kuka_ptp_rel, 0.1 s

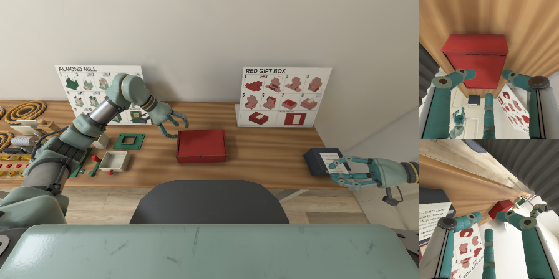R joints 36 102 -77 97 -38 73 24, 279 -447 139, 20 79 -58, -9 60 79, 32, tips 0 -24 146, 21 12 147, -21 12 146. L joints 53 40 -47 105 -130 106 52, 487 132 141, 2 -50 -87, 84 48 -25, 55, tips 0 36 146, 31 -18 147, -31 -18 146. Torso joints 411. Base. Head 0 55. Camera 96 -2 615, 57 0 -82, 0 -100 0

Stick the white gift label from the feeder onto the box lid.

R: PTP_REL {A1 -1.24, A2 -2.14, A3 -2.35, A4 -7.90, A5 1.93, A6 7.48, A7 -4.71}
R: GRIP(32.1)
L: GRIP(55.7)
